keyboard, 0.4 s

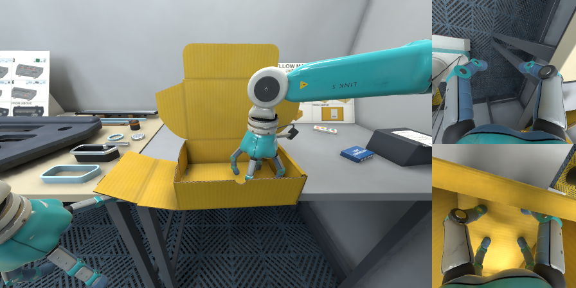R 97 254 296, 0 100 0, -46 -1 -89, 77, tips 0 -45 123, 45 0 123, 0 45 123, -45 0 123. L -253 285 155, -1 94 35, -83 -20 52, 126, tips 0 41 122, 44 0 123, 0 -99 106, -98 0 107. Base. Head 0 29. Camera 1089, 0 48 88, 100 0 0

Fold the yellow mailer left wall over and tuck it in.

L> d26 r54 w9 x1 ring 2 0 1
